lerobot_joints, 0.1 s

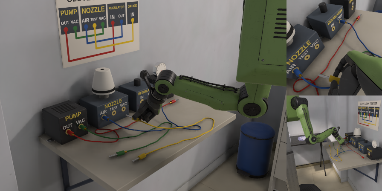R joints -4 17 108 -76 117, 487 -279 55, 61 36 -71, -3 -88 -47, 3, tips 17 34 106, 19 58 109, 6 45 63, -10 43 56. Torso joints 861. Base. Camera 117 678 570, 31 -88 -37, -94 -33 -1
{"j1.pos": -3.8, "j2.pos": 16.9, "j3.pos": 107.8, "j4.pos": -76.3, "j5.pos": 117.3, "grip.pos": 3, "thumb_x.pos": 17.1, "thumb_y.pos": 33.7, "thumb_z.pos": 106.4, "index_x.pos": 18.7, "index_y.pos": 57.6, "index_z.pos": 108.7, "middle_x.pos": 6.3, "middle_y.pos": 45.2, "middle_z.pos": 62.5, "ring_x.pos": -10.1, "ring_y.pos": 42.8, "ring_z.pos": 55.5, "t1.pos": 860.6, "forward.pos": 0.0, "left.pos": 0.0, "turn_left.pos": 0.0}

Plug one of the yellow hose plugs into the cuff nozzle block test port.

{"j1.pos": 2.5, "j2.pos": 16.2, "j3.pos": 100.5, "j4.pos": -78.5, "j5.pos": 127.5, "grip.pos": 0, "thumb_x.pos": 17.9, "thumb_y.pos": 40.7, "thumb_z.pos": 102.5, "index_x.pos": 19.4, "index_y.pos": 48.6, "index_z.pos": 103.7, "middle_x.pos": 6.4, "middle_y.pos": 44.9, "middle_z.pos": 63.0, "ring_x.pos": -10.0, "ring_y.pos": 42.3, "ring_z.pos": 55.6, "t1.pos": 860.6, "forward.pos": 0.0, "left.pos": 0.0, "turn_left.pos": 0.0}
